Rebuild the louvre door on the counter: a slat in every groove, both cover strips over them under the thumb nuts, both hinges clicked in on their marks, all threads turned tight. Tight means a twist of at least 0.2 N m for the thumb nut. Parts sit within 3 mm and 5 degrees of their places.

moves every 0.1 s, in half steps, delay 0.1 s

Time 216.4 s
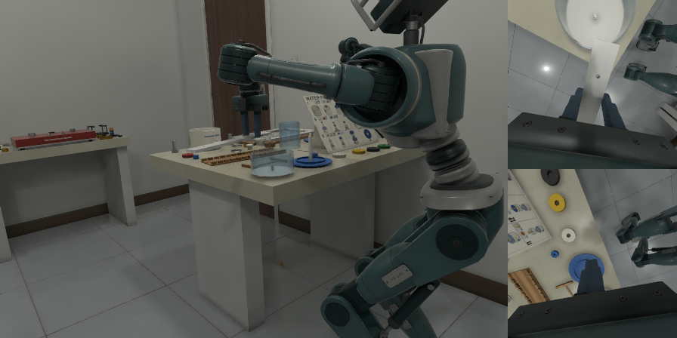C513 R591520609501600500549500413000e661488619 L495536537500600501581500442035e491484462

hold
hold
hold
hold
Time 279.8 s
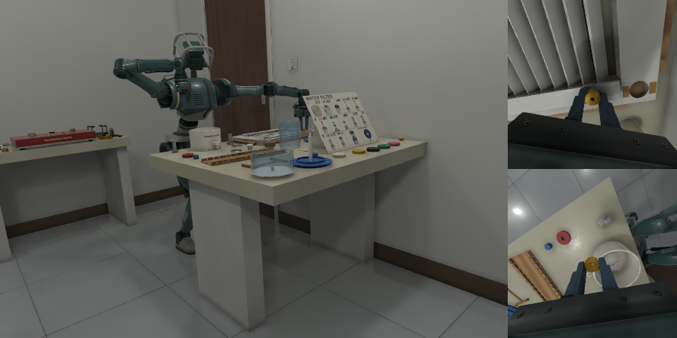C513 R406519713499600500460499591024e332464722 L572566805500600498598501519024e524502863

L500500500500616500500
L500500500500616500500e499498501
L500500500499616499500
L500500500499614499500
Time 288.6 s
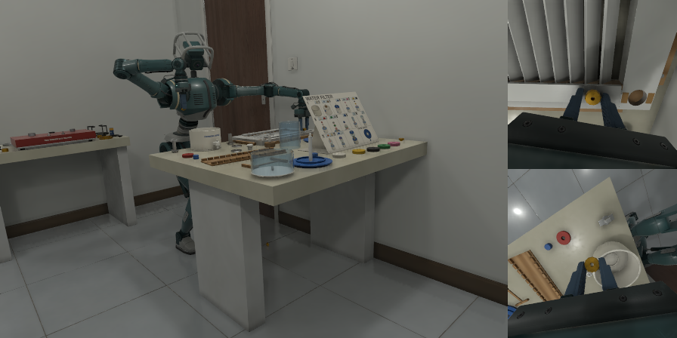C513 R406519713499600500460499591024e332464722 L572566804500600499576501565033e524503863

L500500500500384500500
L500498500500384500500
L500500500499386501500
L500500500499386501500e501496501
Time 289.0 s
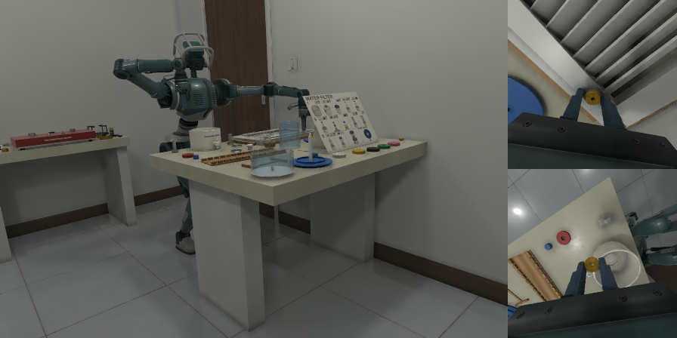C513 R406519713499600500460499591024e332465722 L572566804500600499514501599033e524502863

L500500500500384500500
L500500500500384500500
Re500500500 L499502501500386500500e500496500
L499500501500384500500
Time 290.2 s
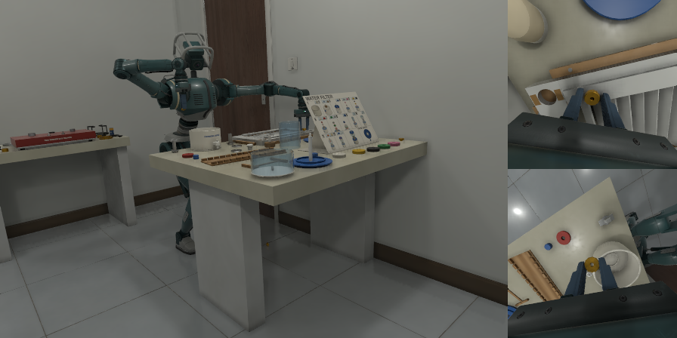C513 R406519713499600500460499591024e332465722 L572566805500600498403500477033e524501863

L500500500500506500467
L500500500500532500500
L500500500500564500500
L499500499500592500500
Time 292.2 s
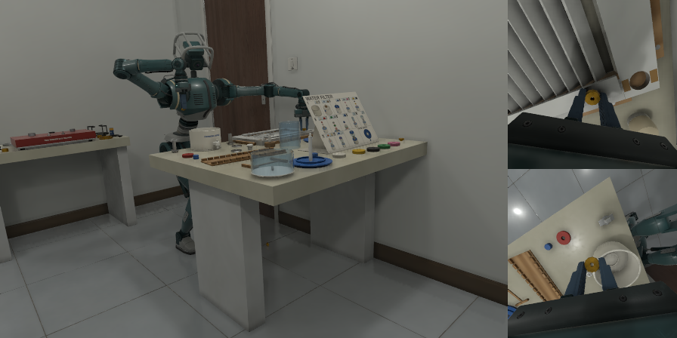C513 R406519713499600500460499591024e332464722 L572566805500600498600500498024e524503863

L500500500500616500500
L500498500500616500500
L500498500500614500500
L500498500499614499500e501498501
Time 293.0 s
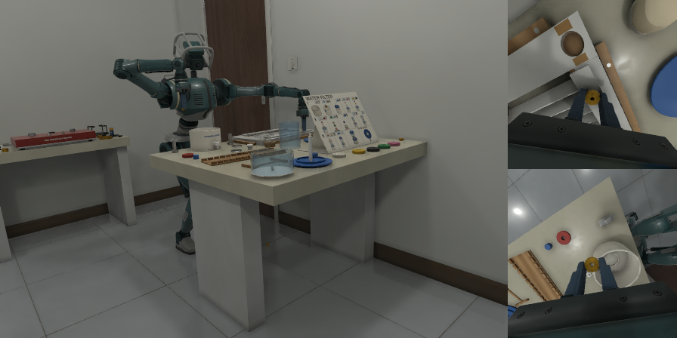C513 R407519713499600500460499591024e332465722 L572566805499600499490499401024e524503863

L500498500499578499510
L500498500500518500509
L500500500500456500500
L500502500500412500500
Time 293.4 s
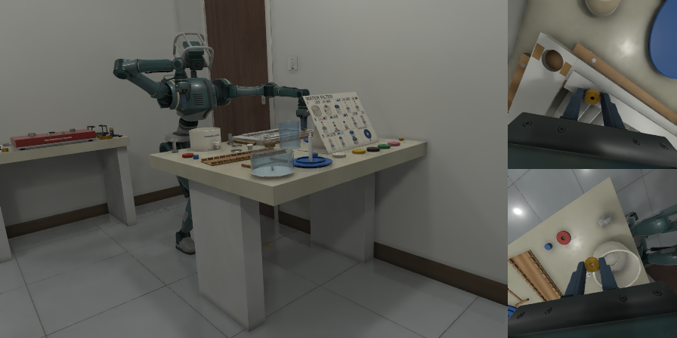C513 R406519713499600500460499591024e332465722 L572566805500600499457499410033e524503863

L500502500500392500500e500496500
L500500500500386500500
L500500500500384500500
L500502500500384500500e500498500
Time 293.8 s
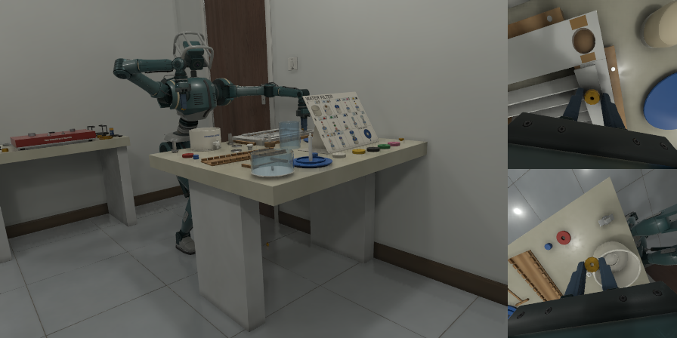C513 R406519713499600500460499591024e332464721 L572566804500600499531499405033e524503863

L500500500500384500500
L500498500500386500500
L500500500499384501500
Re501500501 L500500500499384501500e500496500
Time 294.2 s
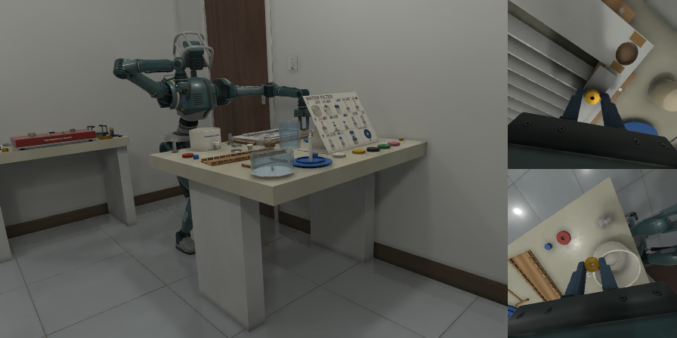C513 R406519713499600500460499591024e332464721 L572566805500600499591499458033e524503863

L500500500500384500500
L500498500500384500500
L500500500500386500500e501496499
L500500500500386503500
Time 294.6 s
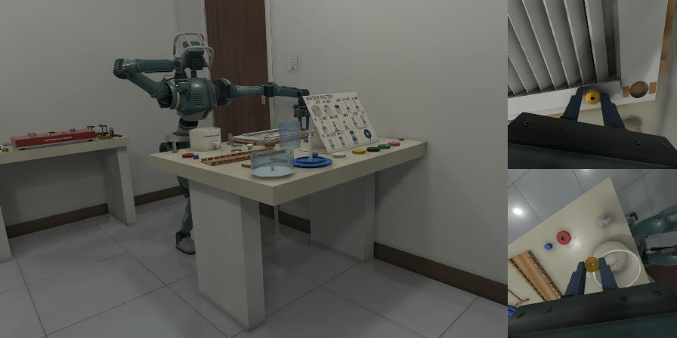C513 R406519713499600500460499591024e332464722 L572566805500600498592500540033e524503863

L499500499499384501500
L500500500500384500500e501496501
L501500501500384500500
L500500500500384500500
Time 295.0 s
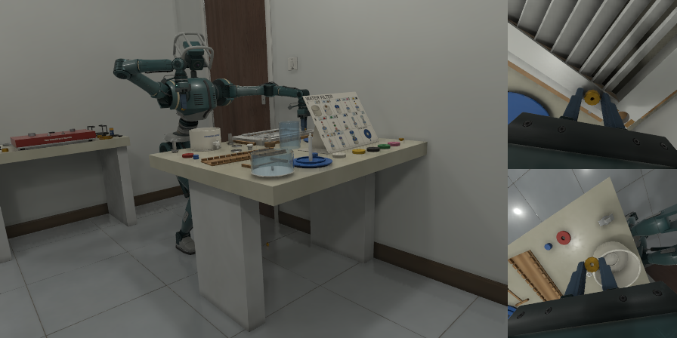C513 R406519713499600500460499591024e332464722 L572566805500600498533501594033e524502863

L499502501501384501500
L500500500501384501500e500496500
L501500499500386500500
L500500500500384500500
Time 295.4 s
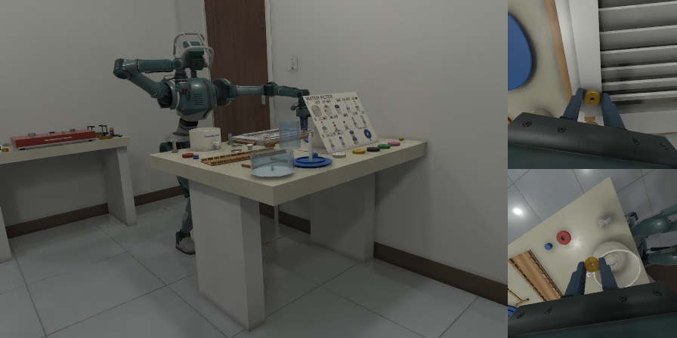C513 R406519713499600500460499591024e332464722 L572566805500600499452501588033e524502863

L500500500500384500500e501496501
L500500500500386500500
L500500500500388500500
Re501500501 L500500500500398500500e499494501
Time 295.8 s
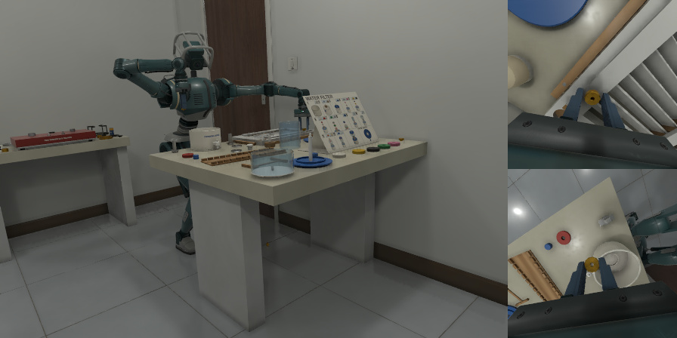C513 R406519713499600500460499591024e332464722 L572566804500600499403500525033e524501863

L500500500500416500500
L500498500500450500500
L500500500
hold
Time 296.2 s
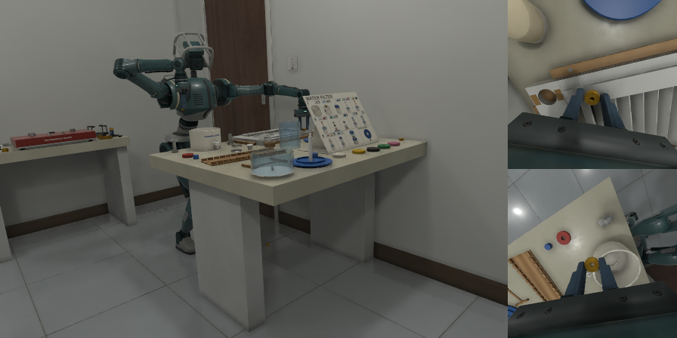C513 R406519713499600500460499591024e332464722 L572566805500600499403499476033e524501862

hold
L500500500500530500467
L500500500500560500500
L500500500500584500500
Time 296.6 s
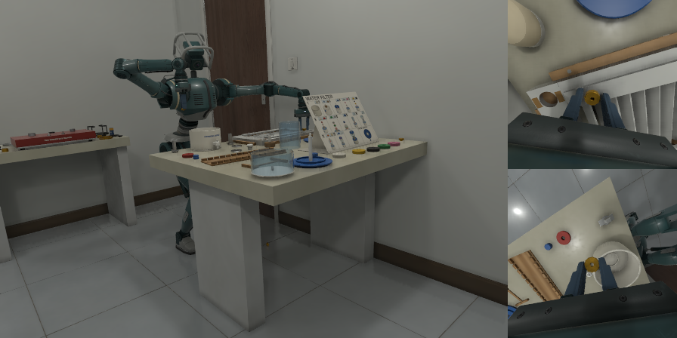C513 R406519713499600500460499591024e332464722 L572566805500600499401500489029e524501862

L500500500499598499500e501500504
L500500500499604499500
L500500500500604500500
L500500500500604500500
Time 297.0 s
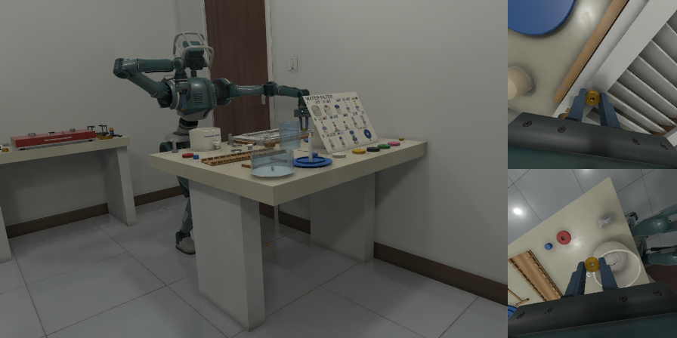C513 R406519713499600500460499591024e332464722 L572566805500600498416501555024e524501863

L500500500500604500500e501498499
L500500500500606500500
L500500500500604500500
L500500500499604499500
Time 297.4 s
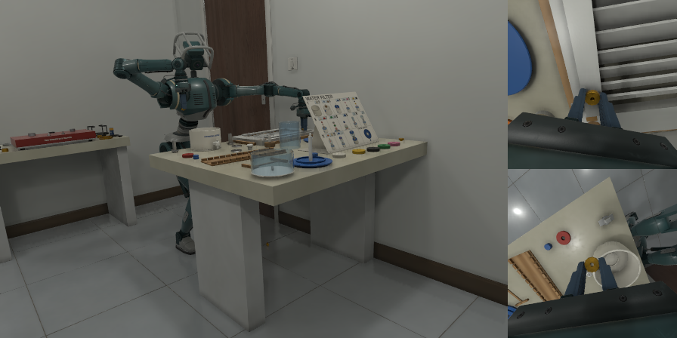C513 R406519713499600500460499591024e332464722 L572566805500600499477501597024e524502863

Re500502500 L500500500499604499500e500498500
L500500500500604500500
L500500500500606500500
L500500500500606500500
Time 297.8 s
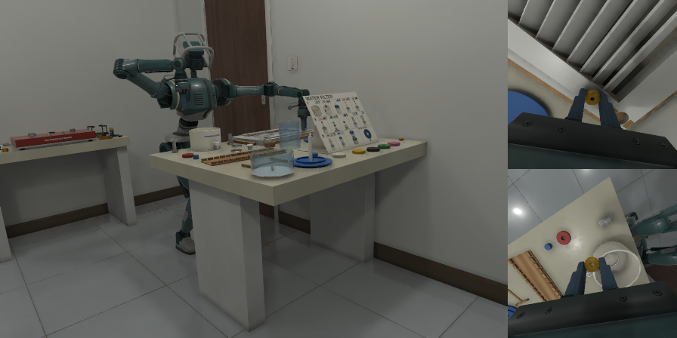C513 R406519713499600500460499591024e332464722 L572566805500600499557501582024e524502863

L500500500499606499500e503498500
L500500500499604499500
L500498500500604500500
L499498499500604500500
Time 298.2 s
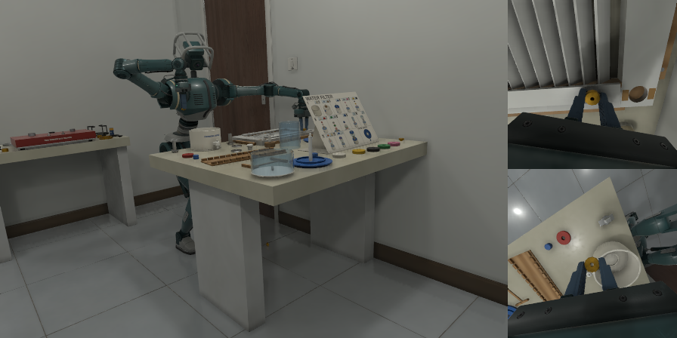C513 R406519713499600500460499591024e332464722 L572566805500600498595501530024e524502863

L499498499500602500500
L499498499500592500500e500496500
L499498499500580500500
L499498499500562500500
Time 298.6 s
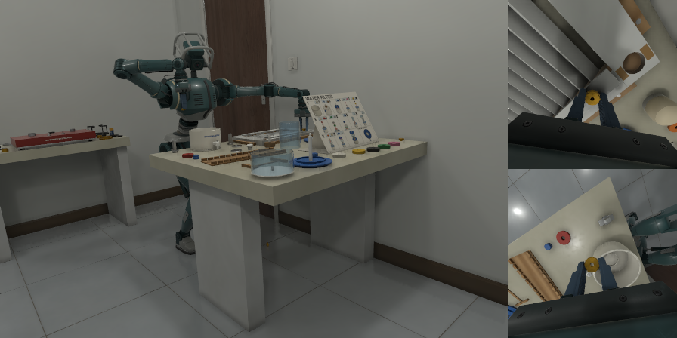C513 R406519713499600500460499591024e332464722 L572566805500600499593500462024e524503863

L499498499500548500500
L499498499500542500500
L499498499499540499500
L499498499499540499500
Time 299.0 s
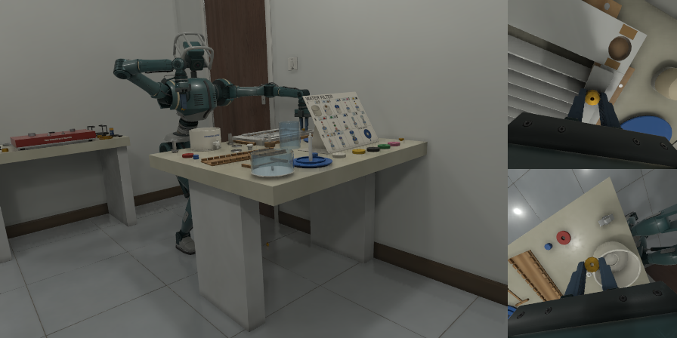C513 R407519713499600500460499591024e332465722 L572566805500600499574500432024e524503863

L499498499500540500500
L499498499500540500500
L499498499500540500500e500492500
L499498499500540500500
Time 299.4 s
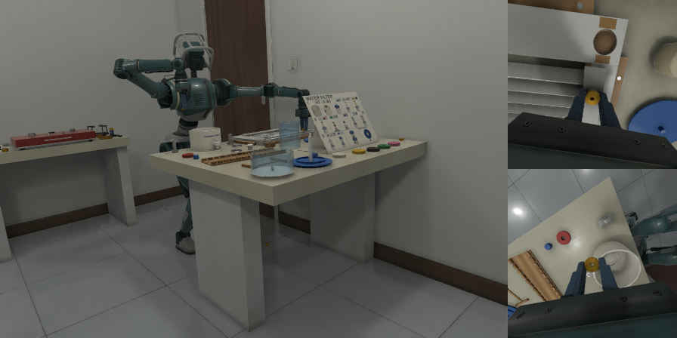C513 R407519713499600500460499591024e332465722 L572566805500600499552499414024e524504863

L499498499500538500500
L499498499500530500500
L499498499500520500500
L500498500500516500500
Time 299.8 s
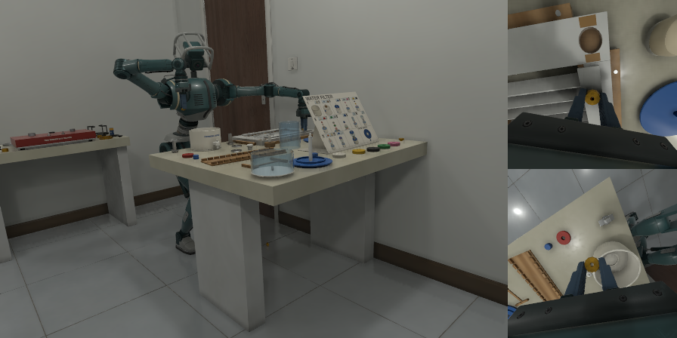C513 R406519713499600500460499591024e332464722 L572566805500600499530499405024e524503863

L500500500500496500500
hold
hold
hold
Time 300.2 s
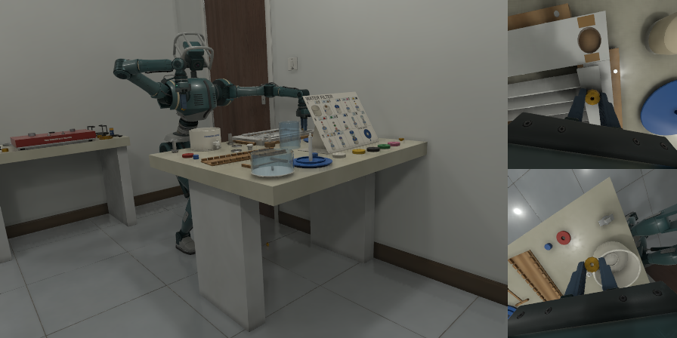C513 R406519713499600500460499591024e332464722 L572566805500600499530499405024e524503863

hold
L500500500500514500500
L500500500500528500500
L500500500500526500500
hold
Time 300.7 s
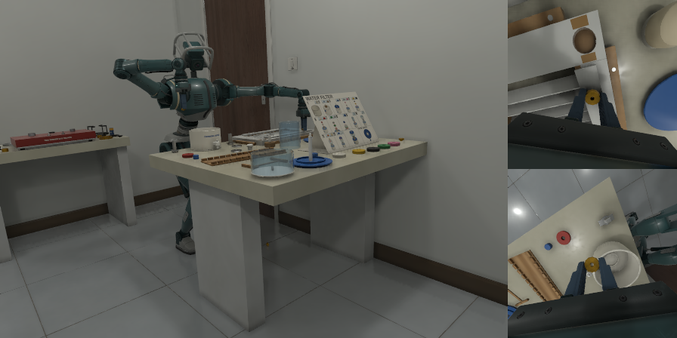C513 R406519713499600500460499591024e332465722 L572566805500600499519499402024e524503863

hold
L500500500500518500500
L500500500500532500500
L500500500500526500500
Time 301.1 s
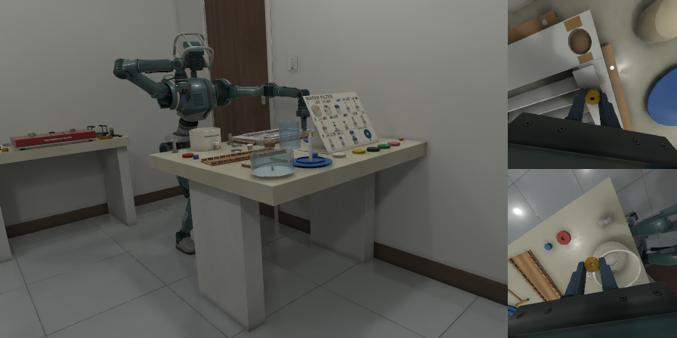C513 R406519713499600500460499591024e332465722 L572566805500600499510499401024e524503863

L500500500500512500500
hold
hold
L500500500500504500512
hold
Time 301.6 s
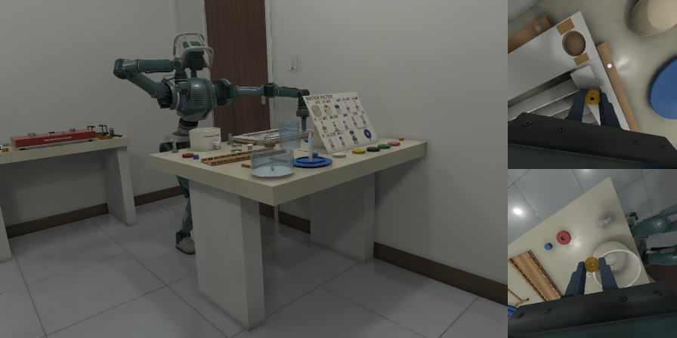C513 R406519713499600500460499591024e332465722 L572566805500600499503499400024e524504863

hold
hold
L500500500500500500500
hold
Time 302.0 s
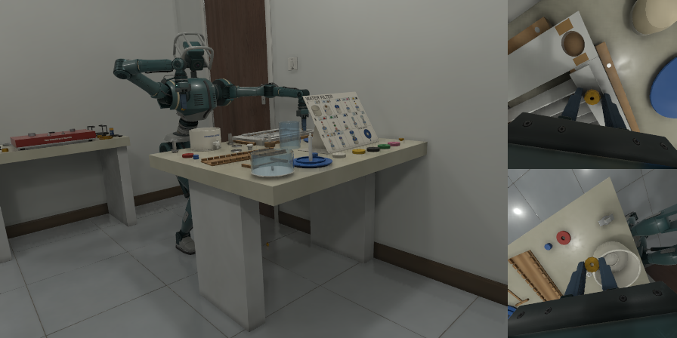C513 R406519713499600500460499591024e332464722 L572566805500600499502499400036e524504863

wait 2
R500500500501500499500
R499502501501498496500
R500506503503498492500e483514503
R500508506504496487500
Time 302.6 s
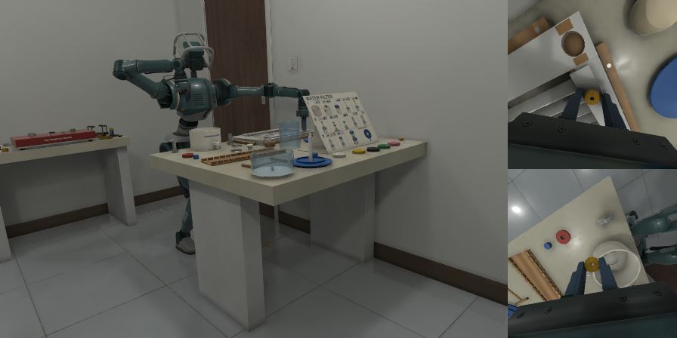C513 R406520713501600501459499591024e331466722 L572566805500600499502499400036e524504863

R501508507506494483500e472532503
R503510509509492480500e470540501
R506510511510490479500e470548498
R510510513512488478500e473556495
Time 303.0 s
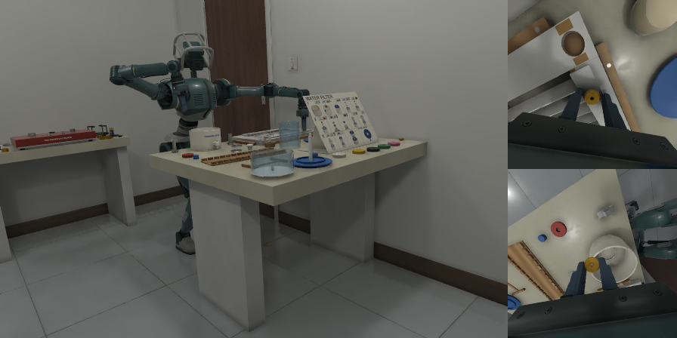C513 R407522714514599507455500589024e326472722 L572566805500600499502499400036e524504863

R514508514510488476500e477560494
R514508517512488478500e483558494
R513506516512488480500e489552494
R514504514512488480500e490540498
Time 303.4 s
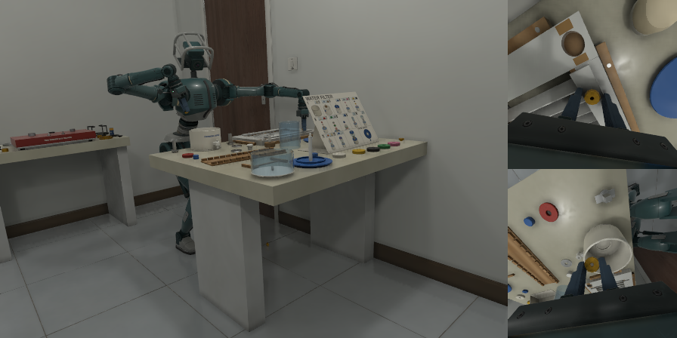C513 R409524718529594517447501585024e321484721 L572566805500600499502499400036e524504863

R517502517512488480500e490520504
R521502521514484478500e487512507
R524502524517482475500e494516503
R525498526519482473500e496504504
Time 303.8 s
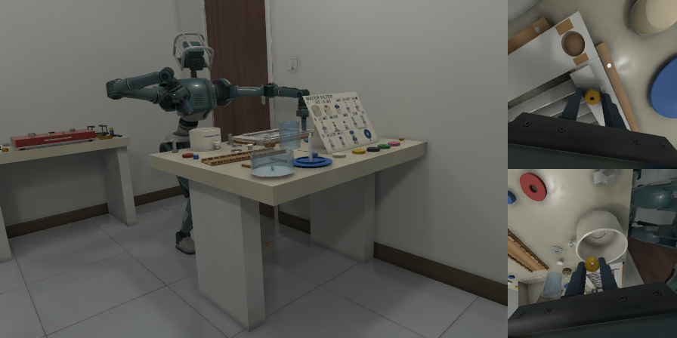C513 R413524722540587529439502579024e319490721 L572566805500600499502499400036e524504863

R520498523516484479500e496474510
R514498517511490486500e500448514
R518496519511488486500e507452507
R525492526516484482500
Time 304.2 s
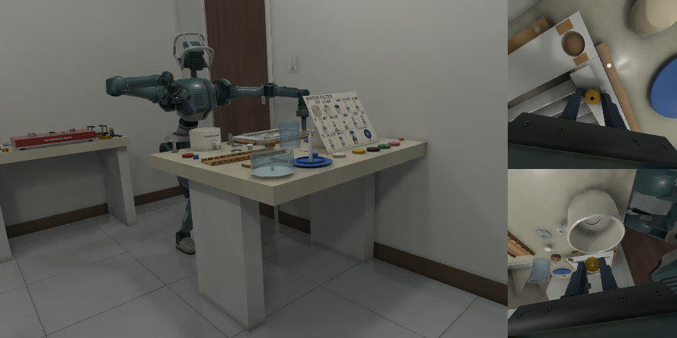C513 R417524726548577542432503573024e318486723 L572566805500600499502499400036e524504863

R528492529519482479500e514558472
R525492526519484482500e515580469
R521492524517486486500e522582471
R521490524514488489500e523576478
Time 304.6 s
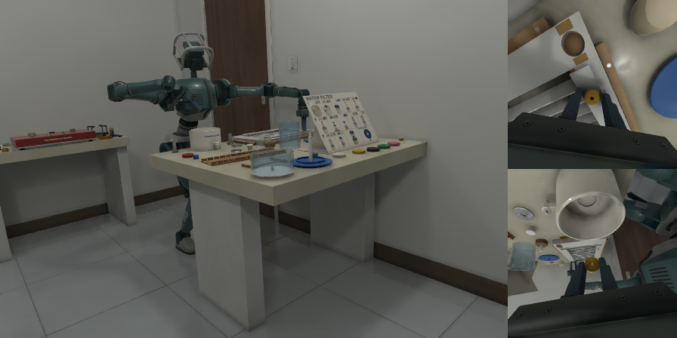C513 R423522732552563558424504565024e321493719 L572566805500600499502499400036e524504863

R520490523513488487500e527564479
R520490523511488489500e527552482
R518490521511488492500e528544483
R515490519510490493500e521530488
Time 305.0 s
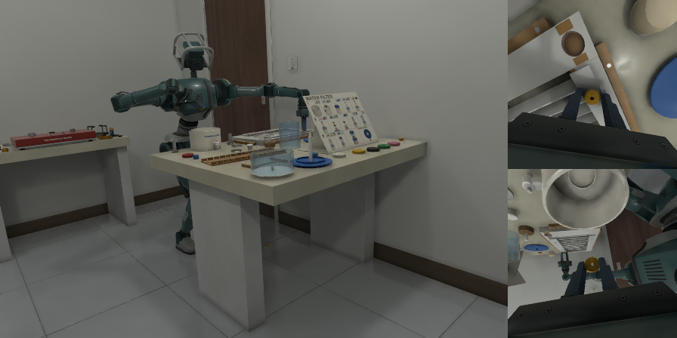C513 R427520737551554567419504558024e326507714 L572566805500600499502499400036e524504863

R510494516509492494500e517518492
R507496510
R504498504503498497500
hold
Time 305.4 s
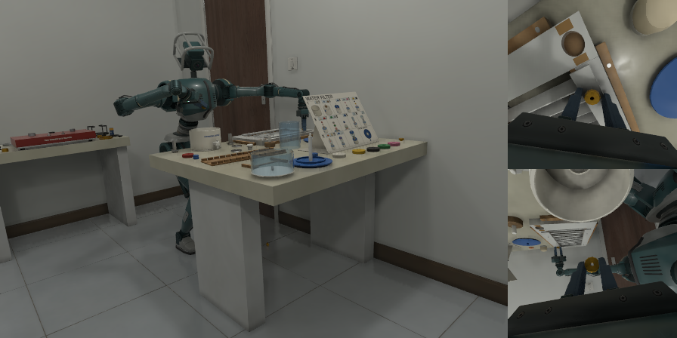C513 R429519739549549572416504554024e330512712 L572566805500600499502499400036e524504863

R500500500500500500500
hold
hold
hold
R501500501500498500500
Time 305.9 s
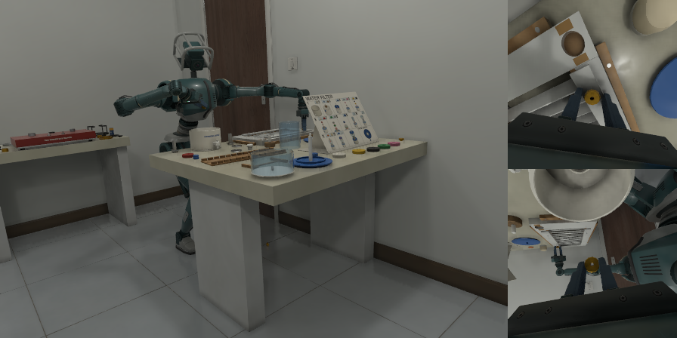C513 R429519739549548573416504554024e331512712 L572566805500600499502499400036e524504863

R504502501499496501500
R507506501497496503500
R510508504494494503500e526516489
R515510507493490504500e537516483
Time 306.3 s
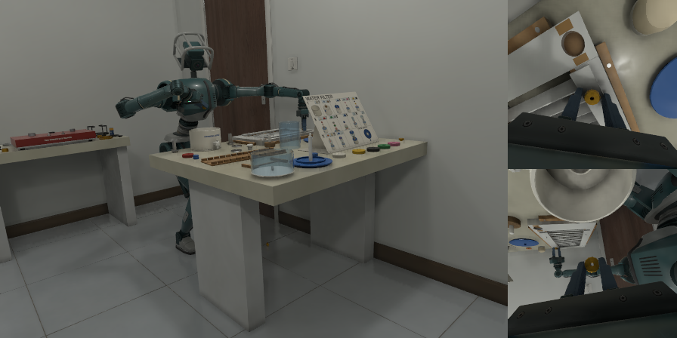C513 R430520740547550573415504552024e333515711 L572566805500600499502499400036e524504863

R520512509491488506500
R524514513489486506500
R528516517487482507500e568518478
R534518523484476507500e579508475
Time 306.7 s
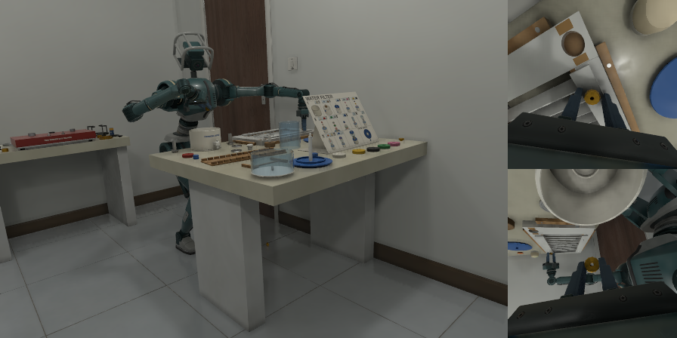C513 R434523742538557573410504543024e343519707 L572566805500600499502499400036e524504863

R541518530482470507500e596502476
R545520537477466508500e611496479
R549518547473460507500e622484484
R549518553472456505500e625476493
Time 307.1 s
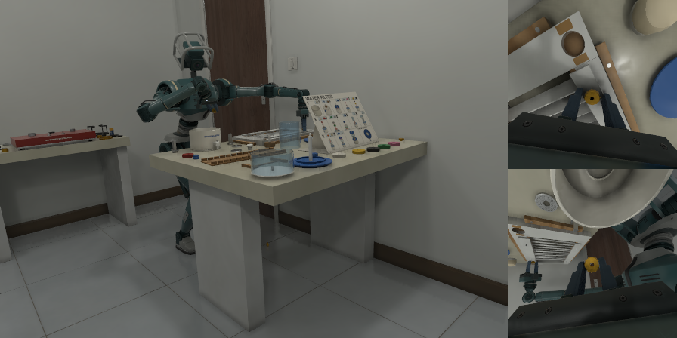C513 R443527749517569571402503521024e362520703 L572566805500600499502499400036e524504863

R550518557470452501500e626466503
R549518559470450498500e626462514
R546516561469448497500e621456524
R542516563470446495500e613452532
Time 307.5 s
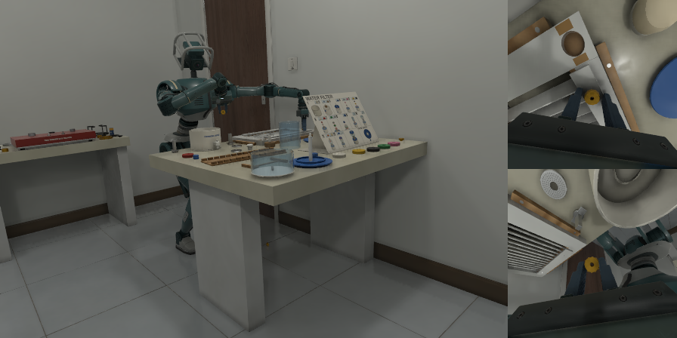C513 R453530761494582556401503485024e389513703 L572566805500600499502499400036e524504863

R540516564472444491500e604454541
R537518564473444487500e596452546
R536520563473442484500e584452552
R535522561475442483500e577456556 Le501494499
